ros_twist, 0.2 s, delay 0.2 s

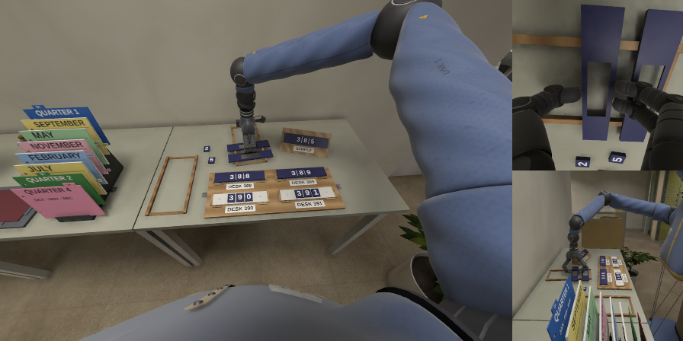R 797 47 18, 0 0 -100, -98 -18 0, 47, tips 0 -35 159, 15 34 160, -15 34 160. Base. Head 1 50. Camera 135 -2 606, 64 1 -77, 1 -100 0

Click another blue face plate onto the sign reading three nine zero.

twist: {linear: {x: 0.000, y: 0.000, z: 0.000}, angular: {x: 0.00, y: 0.00, z: 0.00}}
gripper: {position: 0.026}
thumb: {thumb_x: 0.000, thumb_y: 0.013, thumb_z: 0.000}
index: {index_x: 0.000, index_y: -0.011, index_z: 0.000}
middle: {middle_x: 0.000, middle_y: -0.011, middle_z: 0.000}
cmd_vel: {linear: {x: 0.000, y: 0.000}, angular: {z: 0.00}}
head: {pan: 0.00, tilt: 0.00}
